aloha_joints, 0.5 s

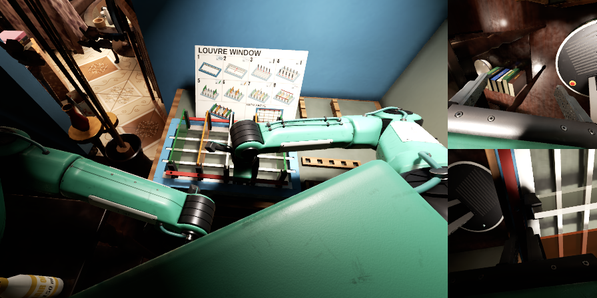R joints 42 51 -71 132 56 -94 13, 375 -198 107, 0 0 -100, 87 -49 0, 13. L joints 77 4 -120 123 -111 100 -97, 298 65 90, 16 46 -87, -66 -61 -44, 110. Torso joints 794. Base. Head -24 56. Camera 121 -30 713, 52 -23 -83, -40 -92 0
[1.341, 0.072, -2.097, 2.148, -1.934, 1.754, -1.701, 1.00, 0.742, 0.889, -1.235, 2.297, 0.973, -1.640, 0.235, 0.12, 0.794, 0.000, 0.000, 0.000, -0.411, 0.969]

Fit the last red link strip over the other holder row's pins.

[1.342, 0.072, -2.096, 2.148, -1.934, 1.754, -1.701, 1.00, 0.746, 0.892, -1.263, 2.272, 0.958, -1.605, 0.224, 0.00, 0.794, 0.000, 0.000, 0.000, -0.412, 0.968]
